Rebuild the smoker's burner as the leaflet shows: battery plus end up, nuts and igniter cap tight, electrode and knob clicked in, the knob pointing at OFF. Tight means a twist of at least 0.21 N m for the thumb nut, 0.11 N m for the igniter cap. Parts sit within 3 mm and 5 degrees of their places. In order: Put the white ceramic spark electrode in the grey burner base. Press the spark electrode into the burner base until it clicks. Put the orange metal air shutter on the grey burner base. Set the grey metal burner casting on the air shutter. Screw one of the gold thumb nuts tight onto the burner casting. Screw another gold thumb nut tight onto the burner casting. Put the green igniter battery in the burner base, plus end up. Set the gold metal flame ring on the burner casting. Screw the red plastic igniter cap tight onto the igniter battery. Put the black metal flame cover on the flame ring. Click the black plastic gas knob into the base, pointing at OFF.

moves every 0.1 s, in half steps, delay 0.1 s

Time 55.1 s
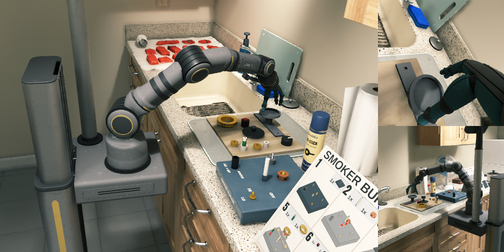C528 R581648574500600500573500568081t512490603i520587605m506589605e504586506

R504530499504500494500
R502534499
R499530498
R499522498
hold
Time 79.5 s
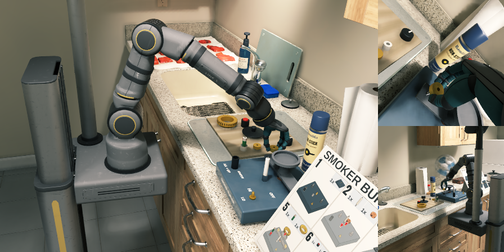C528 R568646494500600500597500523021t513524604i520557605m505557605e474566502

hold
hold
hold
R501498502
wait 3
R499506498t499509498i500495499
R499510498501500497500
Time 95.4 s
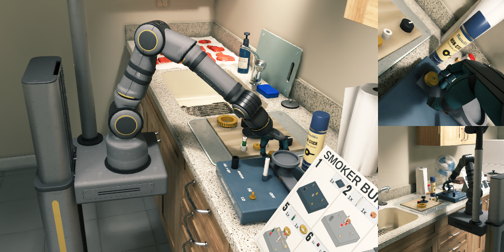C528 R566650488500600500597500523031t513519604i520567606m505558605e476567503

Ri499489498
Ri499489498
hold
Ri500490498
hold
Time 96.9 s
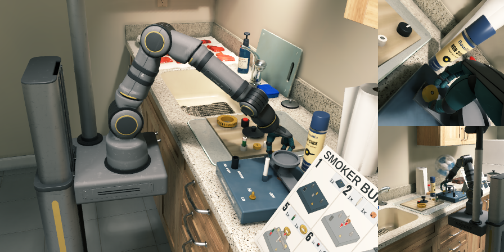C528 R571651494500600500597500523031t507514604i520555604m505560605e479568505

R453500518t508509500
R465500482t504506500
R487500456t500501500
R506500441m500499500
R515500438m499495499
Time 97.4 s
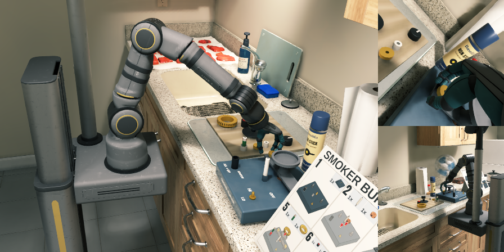C528 R565651497500600500597499523030t514520604i520560605m507565606e473566504

R537500458t499499500m498490498
R549502488m499493499
R535500522i498495500m500499500
R510500541i499499500
R497498547
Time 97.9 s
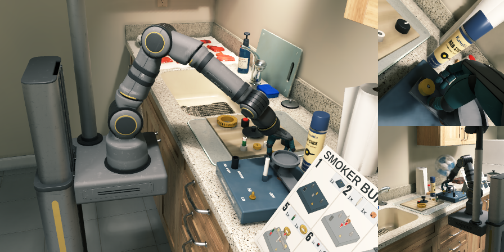C528 R572651491500600500597500523028t513518604i520560605m505558605e481569504

R487500549t504502500m500501500
R468500538t506506500i501500500
R451500518t508510500
R465498482t503505500
R492500463t500501500
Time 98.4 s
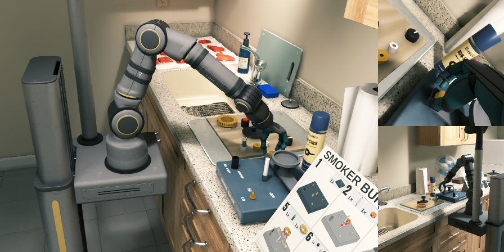C528 R567651499500600500597500523029t513518605i520560605m505560605e475566505

R518502466t499499500
R525502479499490503500t499497500i500502500m499497499
R518500492498454501500t499497500m499496499e542516499
R510500499500430500500
R504500499501440497500
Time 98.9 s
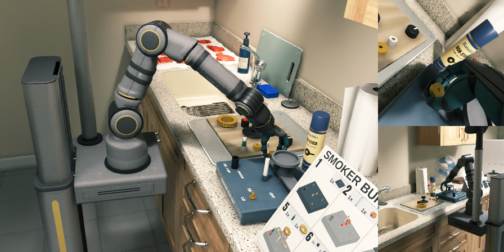C528 R568651494499600500595501531031t513518605i520561605m505562605e478568504

Rm500501500
hold
Rt500504500i500496500m500496500
R502500499t500505500
Rt500505500i500496500m500495500
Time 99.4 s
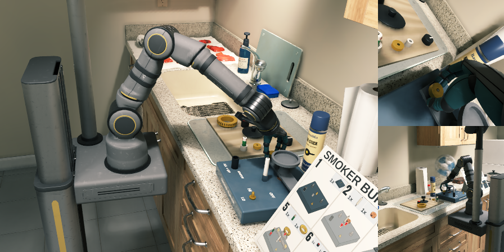C528 R568651494501600500584499555032t513517605i520561605m505562605e482570503

Rt500505500i500495500m500495500
Rt500502500m500495500
Rt500499500i499500500m500498500
Rt500509498i499497499m500497499
Rt502521493i498491497m500492496
Rt503527490i498487496m500489495
hold
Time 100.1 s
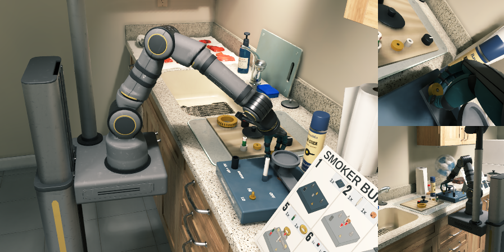C528 R568651494501600500584500555020t513523604i520556605m505555605e482570503

R501498502500506500500t503526490i499486496m499488495
R501498502501524502500
R501498502501544502500t503528489m499487495
R501498502500558500500t504529487i497485495
R501498502500562500500i497486495m500488494
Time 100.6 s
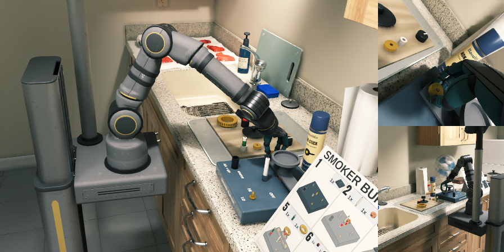C528 R568651494500600500592500540018t511524604i521555605m504554605e481569503

R502500499500562500500
R502500499500562500500t509529488m500487494
R502500499500562500500
R502498499500556500500
R502498499499538498500
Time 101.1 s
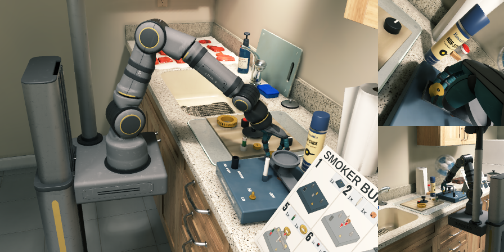C528 R568651494500600500600500495017t507525604i521554605m504555605e475567508

Rt512528488m500486494
hold
Rt514529488
hold
hold
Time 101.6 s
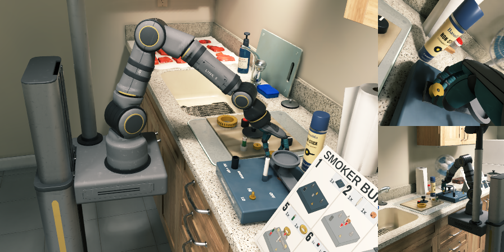C528 R568651494501600500599499484017t507525604i521554605m504555605e474567511

Rt515529487i497486495
R503498497
hold
hold
hold
R502500499501526502500
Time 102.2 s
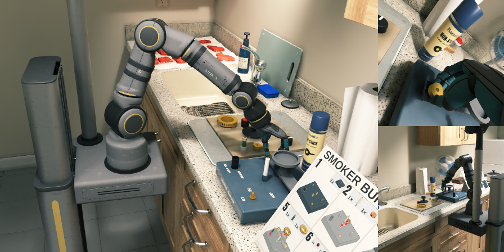C528 R568651494500600500599500484017t509524604i521554605m504554605e474567511

R502500499501548502500t515530486i496485494e507516570
R503498501500546500500
Rm501490495
hold
hold
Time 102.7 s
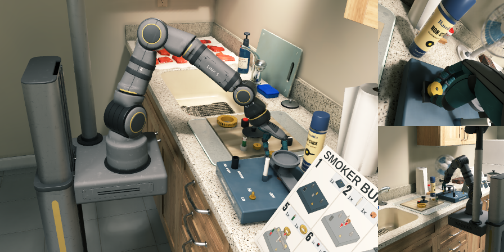C528 R568651493500600500593500463016t509525604i521555605m504552604e475569520

Rt515529486i496482493m500491496
Rt512523491i497486495m500493497
Rt505508498i499495499m500498499
Rt500499500i500501500m500501500
Rt500499500m500501500
Rt501499500i500502500m500501500
Rt502499500i500503500m500502500
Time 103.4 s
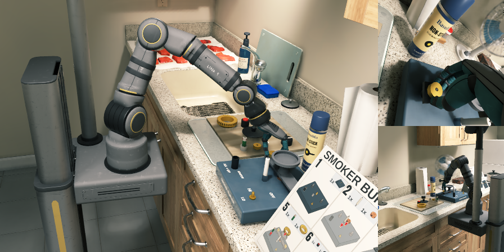C528 R568651493500600500592500462021t508522604i521557605m504554604e475569520

Rt503494500i500506500m500506500
Rt504491500i499507500m501510500
Rt505492500i499504500m502510500
Rt503497500m501505501
R499496498t501500500m501501501
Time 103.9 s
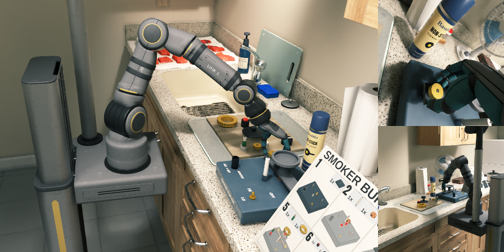C528 R568651494500600500592500461037t512514604i520564605m505563605e475569521

R499482504
R499468515500502500500i500501500
R495478542498508501500
R489502569500516500500m500501500
R487526593500520500500
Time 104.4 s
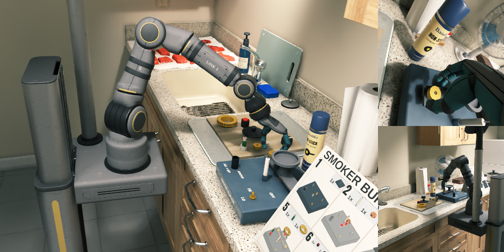C528 R568647497500600500592500460038t513514604i520565605m506565605e473569522

R485538606500522500500
R483542611500524500500
R484542609500522500500
R486536591500518500500
R491526566501514502500
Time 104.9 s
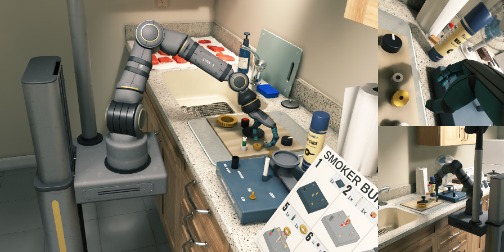C528 R565654519501600500584500445039t513514604i520565605m506566606e469578542

R494516538
hold
hold
R502498499500500500500
hold
hold
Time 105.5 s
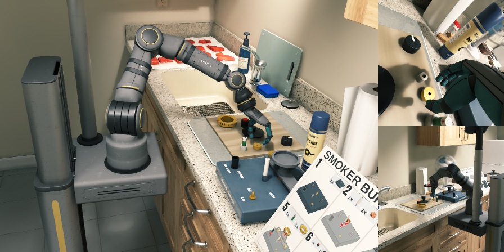C528 R563658528500600500580500440039t513514604i520565605m506566606e468583548

R501512497
R501524497
R499532498
R499530498
R501522496
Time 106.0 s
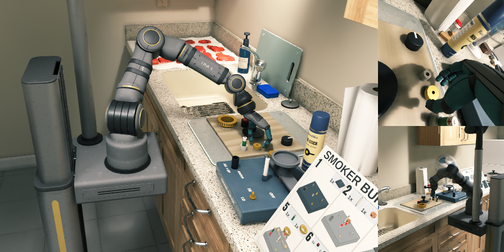C528 R563662528500600500580500440039t513514604i520565605m506566606e469584549

R501516497
hold
hold
hold
Rt500502500i500497500m500497500
Rt500505500i500495500m500494500
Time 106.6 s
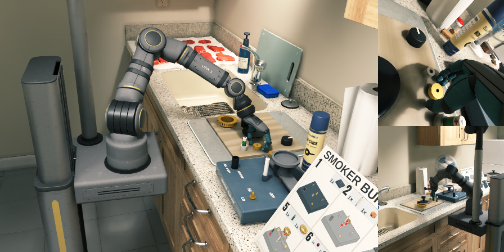C528 R563664528500600500580500440039t513514604i520565605m506565606e470585550

Ri500495500
Rt500504500i500495500m500494500
Rt500503500i500495500m500494500
Rt500503500i500495500m500494500
Rt500503500i500495500m500494500
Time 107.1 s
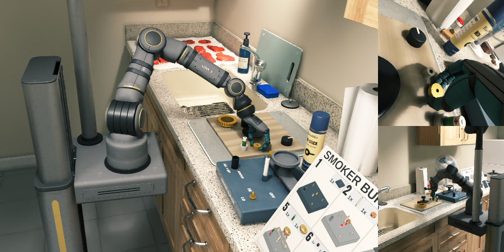C528 R563664528500600500580500440025t513519604i520557605m506557606e470585550

Rt500499500i500495500m500499499
Rt499500500i500498500m500498499
Rt500505499m500497498
Rt501510498i499498499m499495499
hold
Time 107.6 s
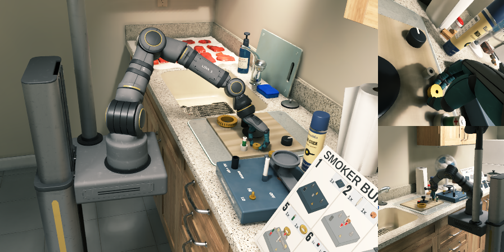C528 R563664528500600500580500440023t513519604i520554606m506554605e470585550

Ri499497499
R501492497
R501482497
R499468498t500507499
R500460500
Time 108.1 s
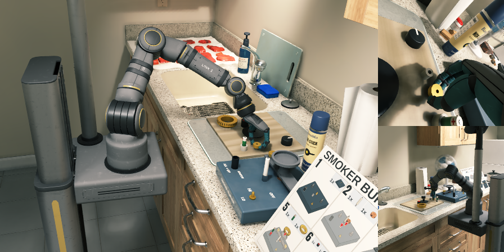C528 R563663528500600500580500440021t513520604i520554605m505554606e469584549

R500470500
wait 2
R501498497
hold
R501494497
R502480493t499507498
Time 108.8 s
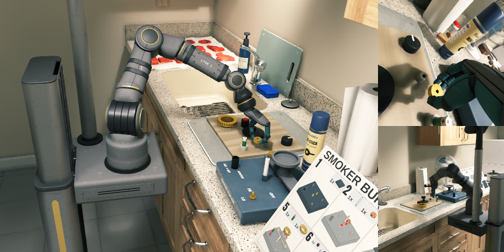C528 R563658528500600500580500440021t513520604i520554605m505554606e468583548

R505462484500498500500
R508450461500490500500
R514446441500480500500
R518442416500472500500
R522438402500466500500
